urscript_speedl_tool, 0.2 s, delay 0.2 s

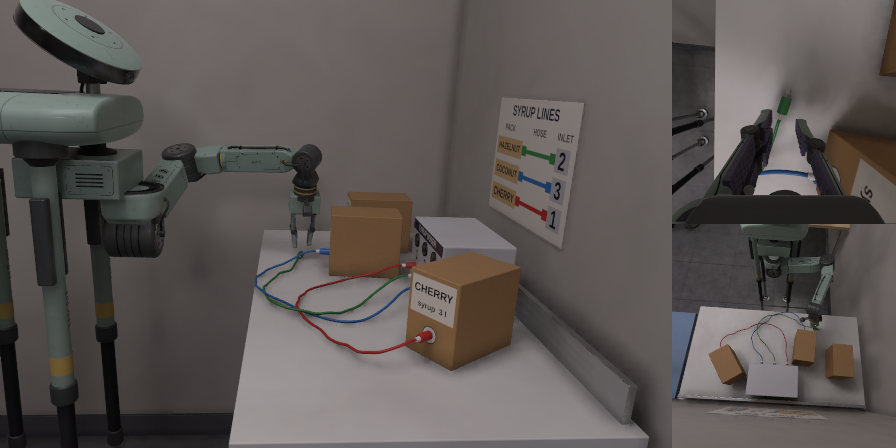R -79 434 1492, -4 97 22, 99 0 17, 30. Base. Camera 500, 1 25 97, 100 -5 0

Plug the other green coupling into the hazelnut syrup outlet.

speedl(in_tool([0.002, -0.009, 0.035, -0.13, 0.00, 0.54]), a=5)
rq_move(192)
set_base([0.000, 0.000, 0.00])
